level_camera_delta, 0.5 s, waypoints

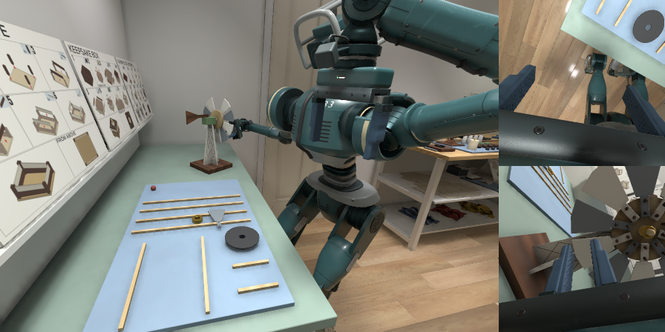R -102 265 1229, -34 9 -94, -25 -97 -1, 22. L 163 94 395, 0 100 1, -48 -1 87, 110. Base. Camera 1209, 1 34 94, 100 -4 0

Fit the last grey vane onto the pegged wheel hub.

R572576405483472434500 B500500500
